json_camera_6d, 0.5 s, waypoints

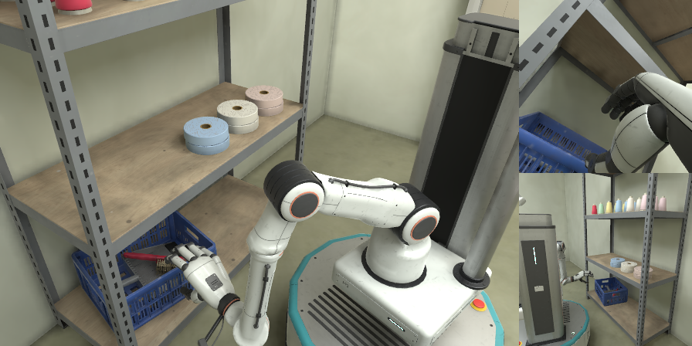R -236 296 1201, -60 10 79, -35 -93 -15, 81, tips 22 15 176, 30 117 178, 6 117 178, -18 118 173, -39 121 155. Camera 1294, 2 -83 -56
{"arm": {"position": [-0.236, 0.296, 1.201], "rotation": [-0.719, 0.363, -0.592, -0.347, -0.926, -0.147], "gripper": 0.081, "thumb": [0.022, 0.015, 0.176], "index": [0.030, 0.117, 0.178], "middle": [0.006, 0.117, 0.178], "ring": [-0.018, 0.118, 0.173], "little": [-0.039, 0.121, 0.155]}}

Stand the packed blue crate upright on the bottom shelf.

{"done": true}
